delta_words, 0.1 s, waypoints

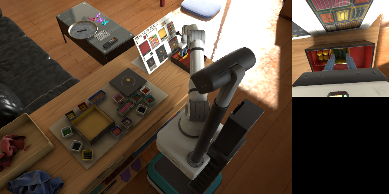R 291 1262 1338, 0 100 1, 71 0 71, 34. Base. Camera 1308, 0 81 59, 100 0 0

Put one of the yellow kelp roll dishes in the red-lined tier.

R down 2 tipaway 0 open 4 B501500500
